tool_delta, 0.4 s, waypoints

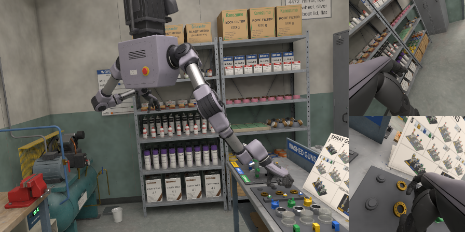R 454 547 1274, -1 100 2, 95 2 -32, 28, tips 16 17 108, 24 76 110, 5 44 74, -11 40 66, -27 38 60. L -170 220 2093, 0 100 0, -61 0 -79, 96, tips 15 12 123, 26 -105 124, 5 -106 125, -16 -106 122, -40 -102 103. Base. Camera 583, -1 13 99, 100 8 0

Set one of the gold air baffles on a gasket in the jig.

R498499531501498501501t500499501i500499501m500500500r500500499l500500500 L500500500 B500500500
